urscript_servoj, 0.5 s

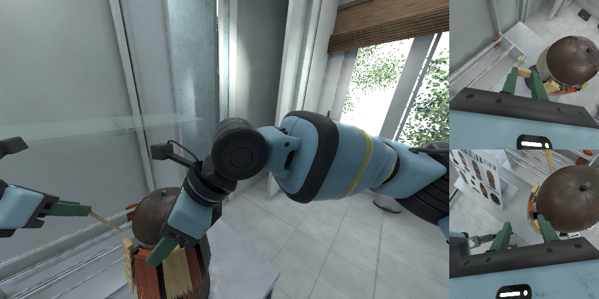R joints 134 20 -81 108 106 -63 5, 413 84 358, 4 58 -81, 100 -7 -1, 55. L joints 136 76 -82 129 84 -69 -144, 491 287 366, 66 -25 -71, -36 -93 0, 27. Torso joints 389. Base. Camera 214 -7 593, 94 -7 -34, -7 -100 0
servoj([2.3399, 0.3545, -1.4188, 1.8812, 1.8526, -1.0980, 0.0836]) # right
rq_move(128) # right
servoj([2.3807, 1.3273, -1.4394, 2.2597, 1.4628, -1.2099, -2.5064]) # left
rq_move(193) # left
set_torso([0.389])
set_base([0.000, 0.000, 0.0000])

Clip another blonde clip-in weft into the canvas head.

servoj([2.2902, 0.1156, -1.2515, 1.4672, 2.1259, -1.3730, -0.5510]) # right
servoj([2.6086, 1.2424, -1.3283, 2.2567, 1.9258, -1.4863, -2.6240]) # left
rq_move(221) # left
set_torso([0.390])
set_base([0.000, 0.000, -0.0001])
